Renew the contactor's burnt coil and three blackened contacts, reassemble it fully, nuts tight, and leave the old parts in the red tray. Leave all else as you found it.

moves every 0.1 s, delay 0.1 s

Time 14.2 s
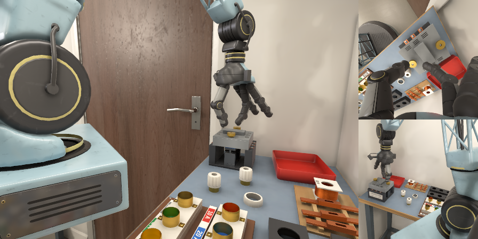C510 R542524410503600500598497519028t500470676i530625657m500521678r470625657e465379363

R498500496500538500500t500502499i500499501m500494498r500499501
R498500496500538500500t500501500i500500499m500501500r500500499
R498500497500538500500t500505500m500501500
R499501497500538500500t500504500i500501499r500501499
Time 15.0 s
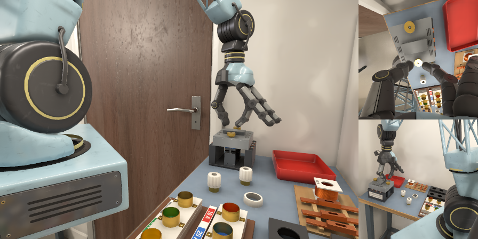C510 R541524407501600498559498419019t500476675i530621660m500519677r470621660e460380368

R499501496500538500500i500503497r500503497
R499501497499537500500i500505496r500505496
R498500497499535500500i500503497
R499500497500529500500i500504496
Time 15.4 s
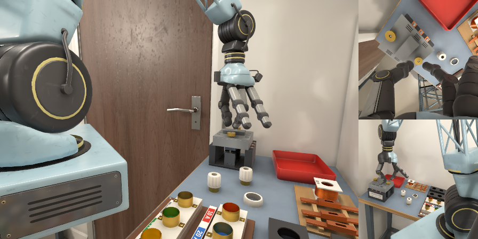C510 R540524406500600497514497401021t500477675i530623658m500521678r470624658e459381371

R499500497500520500500r500501499
R500500498500511500500i500501499
R500500500
R500500500500501500500
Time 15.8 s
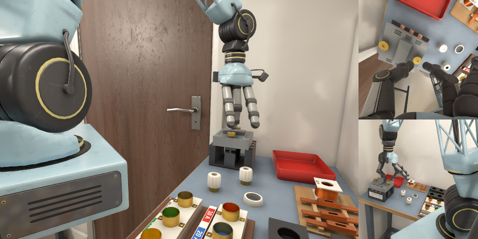C510 R540524405499600498494497400021t500477675i530625657m500521678r470625657e458381372

hold
hold
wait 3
R500506500
R500512501
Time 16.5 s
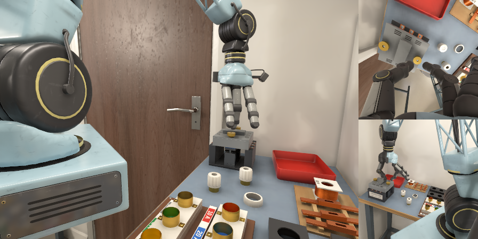C510 R540525405499600497494497400021t500477675i530625657m500521678r470625657e458381372

R500514501499499499500
R500511500
R499506499
hold
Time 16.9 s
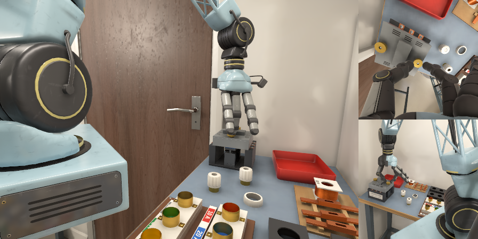C510 R540530405500600497495497400021t500477675i530625657m500521678r470625657e460383376

R500500500
Rt500499500m500500501
Rm500496500
Rm500496500
Rm500495500
Rt500503499i500499501m500495498r500499501
Rt500505499i500495504m500493497r500496503
Rt500506499i500494505m500493497r500495504
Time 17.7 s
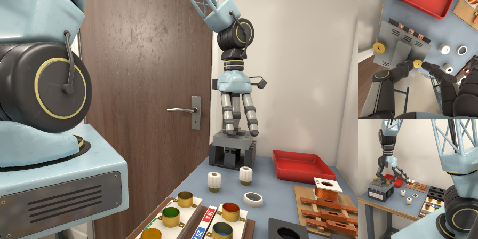C510 R540530405500600497495497400017t500477675i530622659m500518677r470622659e460383376

Rt500505499i500493505r500495504
Ri500495504r500494505
Ri500496504m500494498
Rr500496503
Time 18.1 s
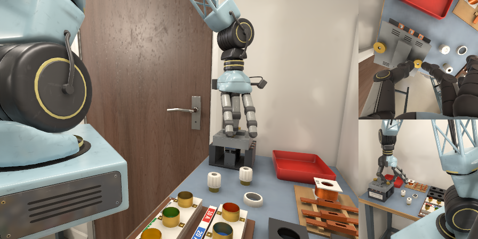C510 R540529405500600497495497400016t500478675i530617663m500518677r470617664e460383376

R500501500500499500500i500497502
R500501500500491500500i500502498
R500500500500481500500
R500500500500470500500i500499500
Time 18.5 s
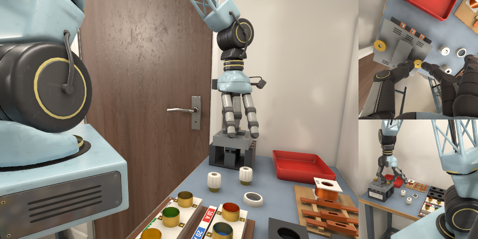C510 R540529405501600496514496401016t500479675i530618663m500517677r470615665e460382374

R501501500500461500500
R501501500500457500500
R501500500501457500500r500499500
R500500500501457500500
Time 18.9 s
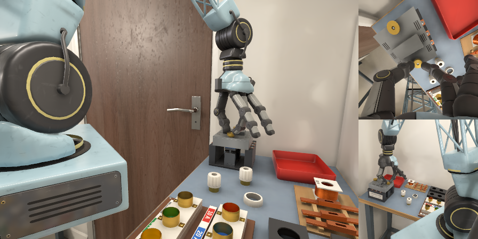C510 R540529405503600498569497428015t500479675i530614665m500517677r470614665e462381369

R500501501500457500500
R500501501500456500500m500495499
R501501501500456500500
R500501501500457501500m500495499
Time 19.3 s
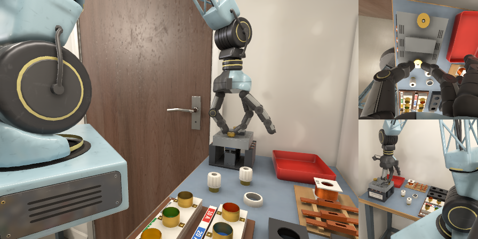C510 R540529405504600499597496477013t500479675i530614665m500515677r470614665e464380365

R500501501500457501500
R500501501500456500500t500503499m500495499
R499501501500456500500
R499501500500458501500t500503499
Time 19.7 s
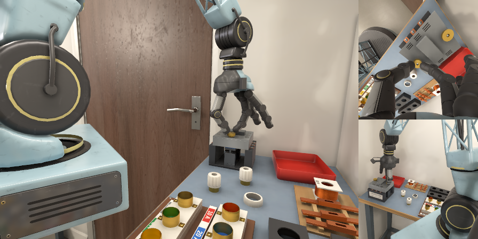C510 R540529406503600501588497547010t500481675i530614665m500514676r470614665e466379361

R500502500500459501500t500504499i500499501m500495498r500499501
R499502500500459500500t500504499i500498502m500494498r500498502
R499502500500458500500t500504499i500497503m500493498
R499501500500458501500t500505498i500496503m500492497r500496503
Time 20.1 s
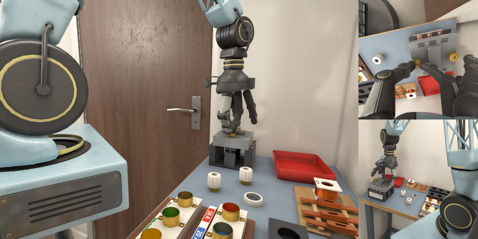C510 R540529406502600503552497585008t500482674i530612667m500513676r470612666e469379358

R499502500500457501500i500495503m500491497r500495503
R499502500500457501500t500505498i500497502m500490496r500495503
R499502499500457500500t500505499i500496502m500489496r500495503
R500502499500457500500t500505499i500496502m500488495r500496503
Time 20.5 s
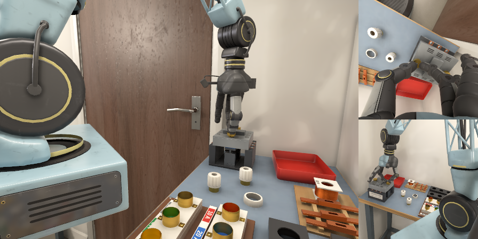C510 R540529406500600503491497600004t500485673i530608670m500512676r470607670e471379356

R500502499500457500500i500496502m500487494r500495503
R500502499500456501500t500506498i500496502m500486494r500495503
R500502499500456501500i500495503m500485493r500495502
R501502499500457500500t500507497i500495503m500483492r500496502e505501500
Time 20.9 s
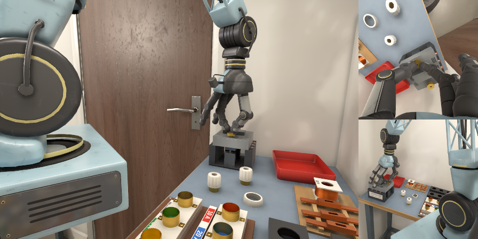C510 R539529406498600502433497574004t500485673i530602672m500512676r470601673e474380354

R501502500500457500500t500508497i500495503m500482492r500496502
R501502500500457500500
R501502500500457500500i500496502r500496502
R501502500500456500500
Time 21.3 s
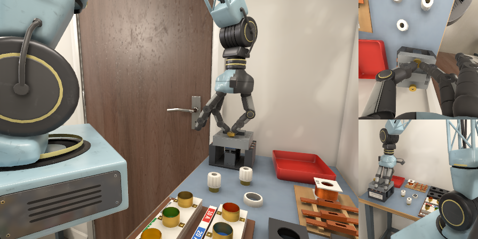C510 R539529405497600500402497519004t500485673i530597675m500512677r470598675e475380353

R501502500500456500500
R501502500500457500500
R501502501500458500500i500499500
R501502501500468500500t500505498i500505497m500487494r500505498
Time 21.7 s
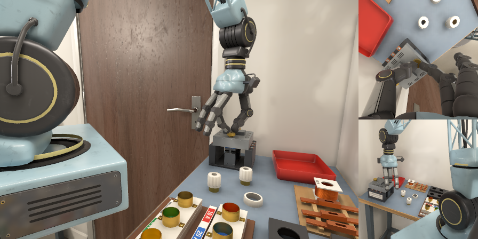C510 R539529405497600498410497457004t500486673i530595676m500512677r470596676e477380351

R501502501500482500500t500497500i500517491m500498498r500516491
R501502501500489500500t500491502i500522487m500508501r500521487e508502493
R501502501500491500500t500489503i500523484m500510502r500519487e513503487
R501501500500492500500t500488503m500512502r500515489e515503484
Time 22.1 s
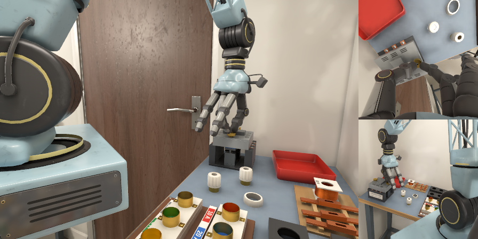C510 R540529405498600498422497438013t500482674i530616664m500518677r470615665e480381347

R500501500500495500500t500489503m500506501r500510492
R500500500i500503497m500502500
Rt500499500m500499500
Rt500501500
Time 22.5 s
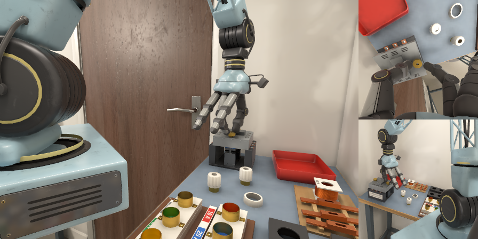C510 R539529405498600497425497434027t500473676i530624657m500523678r470624657e482381345

Rt500502500
hold
hold
R500500500500507500500
R500499500501516500500
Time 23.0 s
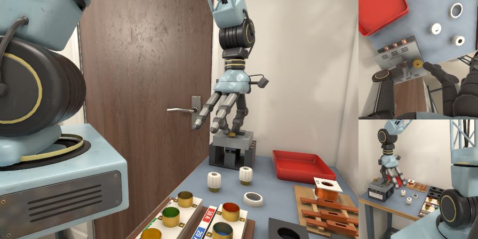C510 R540529405498600498420497440024t500475676i530624657m500523678r470625657e482381345

R500499501501527500500
R500498501500537500500
R500498500500542500500
R500498500500542500500
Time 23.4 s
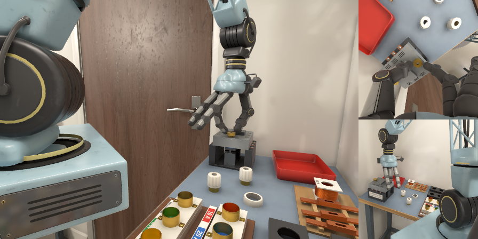C510 R540529405497600499402497483024t500475676i530624657m500523678r470625657e480380347

R500498500500542500500
R500498500500542500500
R500498500501542500500
R500499500500542500500
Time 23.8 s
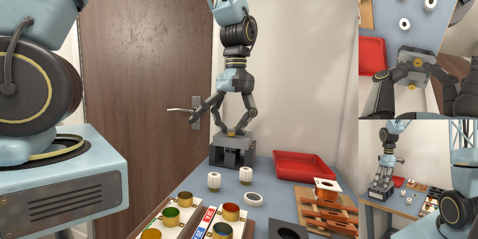C510 R540528406497600502410497544024t500475676i530624657m500523678r470625657e477380348

R500500500500542500500
R500500501500542500500
R500499500500543500500
R500500500500542500500
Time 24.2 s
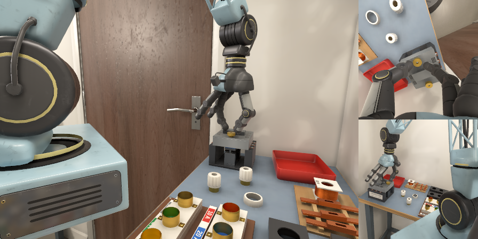C510 R540527406499600503462497592024t500475676i530624657m500523678r470625657e475379351

R500500500500542500500
R500500500500542500500
R500500500500542500500
R500500500500542500500
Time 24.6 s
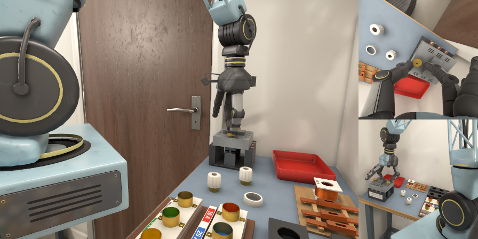C510 R540528406500600503523497597024t500475676i530624657m500523678r470625657e472379353

R500500500500542499500
R501500500500543499500
R500500500500543500500
R500500500500542500500
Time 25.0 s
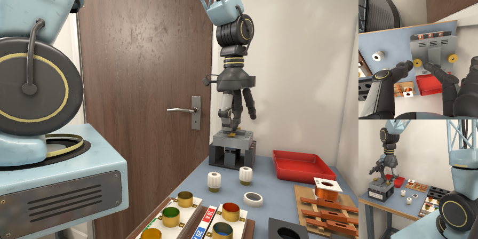C510 R540528406502600502577497564024t500475676i530624657m500523678r470625657e470379355

R500500500500542500500
R500500500500542500500
R500500499500542500500
R500500499500542500500
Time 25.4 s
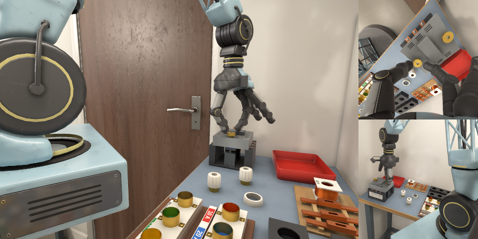C510 R540528405503600500600497506024t500475676i530624657m500523678r470625657e469379357

R500500500500542499500
R500500500500542499500
R500500500500542500500
R500500500500543500500
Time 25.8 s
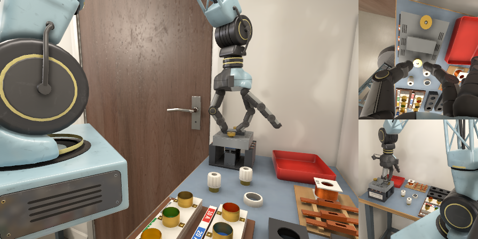C510 R540528405503600498584497446024t500475676i530624657m500523678r470625657e467379360

R500501500500543500500
R499501499500542500500
R499501499500542500500
R500502500500542500500
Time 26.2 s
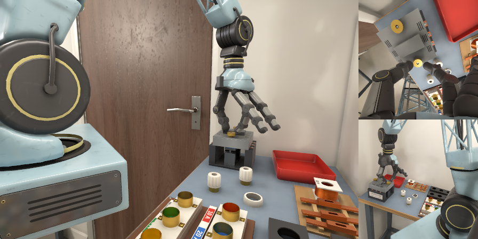C510 R540528405501600497543497410024t500475676i530624657m500523678r470625657e466380363

R500502500500542500500
R500502500500542500500t500501500m500499500
R499502500500535500500t500505500m500496500
R499502500500526500500m500495500
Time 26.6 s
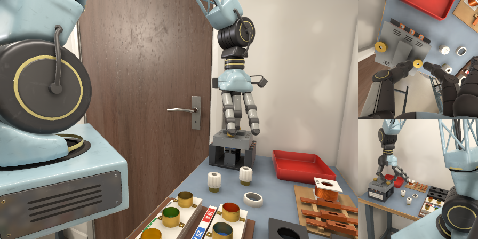C510 R540529405499600497485497401022t500476676i530624657m500521678r470625657e465381367

R500501500500515500500t500505500m500495500
Rt500500499m500499500
Rt500504499i500499501m500494498r500498502
Rt500505498i500495505m500493497r500494505
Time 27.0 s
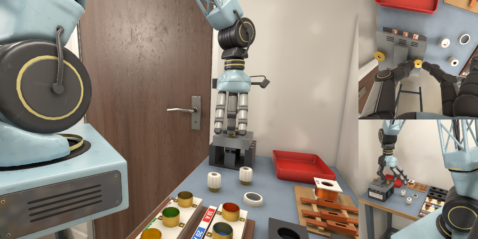C510 R540529405499600497472497404017t500479676i530624657m500519678r470625657e465381368

R500500499500499500500i500493506m500492497r500493506
R500500500500493500500i500493506m500494498r500492506
R500501500500484500500t500504499i500496503r500493505
R501501500500472500500t500504499i500496503m500495499r500495504
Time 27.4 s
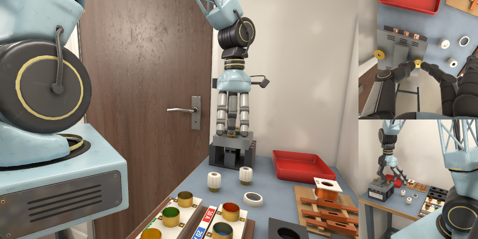C510 R540529405499600497482497402011t500481675i530617663m500516677r470616664e465381367

R501501500500462500500t500504499i500496503m500494498r500496503
R501502500500458500500t500505499i500495504m500493498r500495503
R500502500500457500500t500505498i500495504m500492497r500494504
R501502501500457500500t500505498i500496503m500491497r500494504
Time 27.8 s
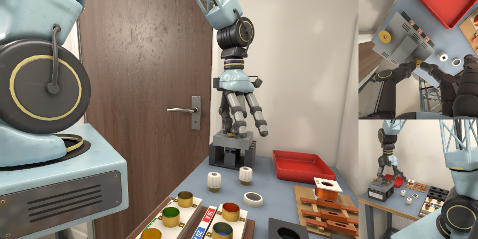C510 R540529405501600497547497412007t500484674i530612668m500514676r470609669e467380364

R501502501500457500500t500505498i500498501m500490496r500494504
R501502501500456500500t500505498m500489496r500494503
R500502501500456500500i500498501m500488495r500495503
R500502501500457500500t500505499i500494503m500487495r500494503
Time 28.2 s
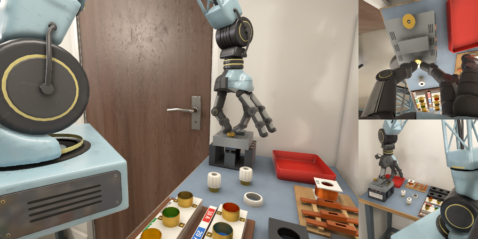C510 R540529405502600498586497450005t500486673i530610669m500514676r470603672e468379361

R500502501500457500500i500493504r500494503
R500502501500457500500t500505498i500492504
R500502501501457500500i500492504r500496502
R500502501501457500500
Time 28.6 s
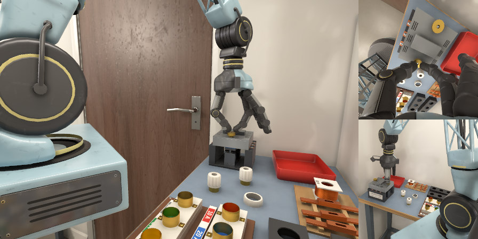C510 R540529405503600500599497510004t500486673i530601673m500514677r470597675e469379358

R500502501500456500500i500494503r500498501
R500502501500456500500
R500502501500457500500
R499502500500457500500
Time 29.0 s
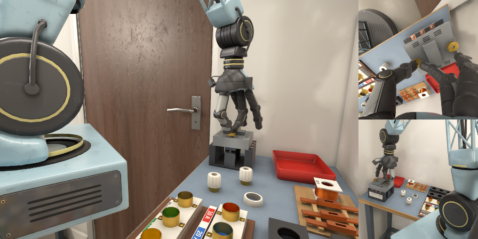C510 R540529406502600502574497567004t500486673i530596676m500513677r470596676e471379355

R499502500500457500500
R500502500500457500500
R500502500500456500500
R500502500500456500500
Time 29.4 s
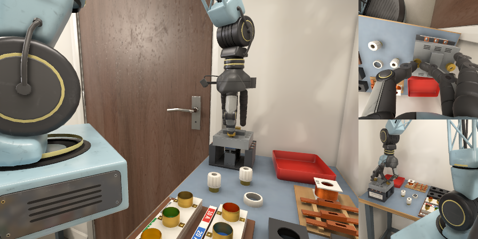C510 R540529406501600503519497598004t500486673i530595676m500513677r470596676e473379352

R500502500500457500500
R500502500500457500500
R500502500500457501500
R501502500500457501500
